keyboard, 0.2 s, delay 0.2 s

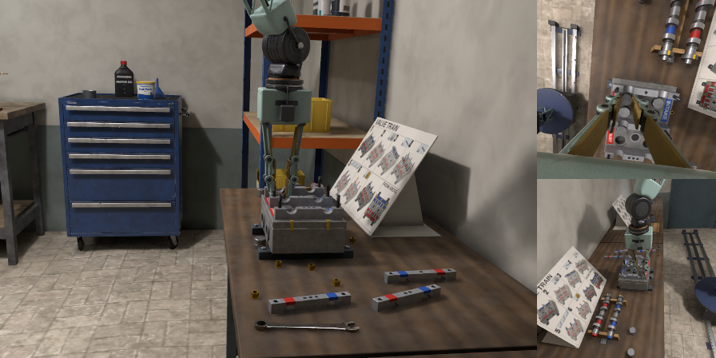R 40 298 1176, 0 100 0, 99 0 13, 26. Base. Camera 427, 1 23 97, 100 -3 0

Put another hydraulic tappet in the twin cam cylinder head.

> f1 x9
